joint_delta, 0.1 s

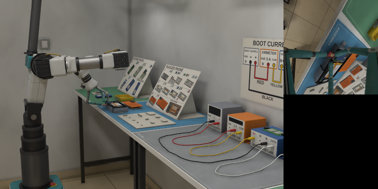R joints 103 20 -96 129 -120 95 -70, 456 17 18, 54 -1 -84, 84 -1 54, 28, tips 0 -19 168, 17 10 167, -19 12 168. Torso joints 243. Base. Camera -232 -2102 518, 40 90 -19, 91 -41 0

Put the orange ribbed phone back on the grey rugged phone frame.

R500499500500499502501498t500501499i500500500m502498500 B500500500
